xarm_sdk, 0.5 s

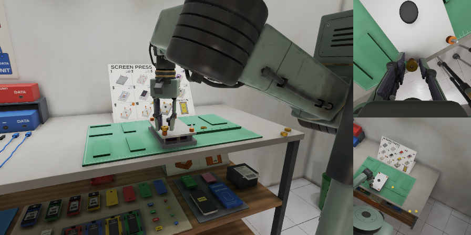R 536 290 86, 0 0 -100, -53 -85 0, 31. Base. Camera -40 462 284, 90 -33 -28, -34 -94 1
arm.set_servo_cartesian([536.1, 289.7, 85.5, -179.8, 0.0, -31.8])
arm.set_gripper_position(219)
base.move(0.0, 0.0, 0.0)

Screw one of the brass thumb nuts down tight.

arm.set_servo_cartesian([530.5, 293.5, 86.4, -179.8, 0.0, -31.8])
arm.set_gripper_position(84)
base.move(0.1, 0.0, 0.0)
